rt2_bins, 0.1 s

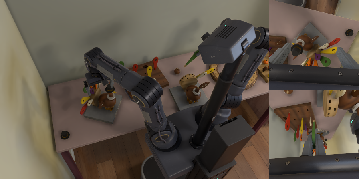R 400 -246 277, 10 67 -73, -99 12 -2, 6. L 344 381 340, 0 0 -100, 0 100 0, 110. Base. Camera -413 538 1318, 55 -25 -79, -42 -91 0

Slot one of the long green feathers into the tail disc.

0 117 113 125 137 128 126 255 128 128 128 128 128 128 0 128 128 128
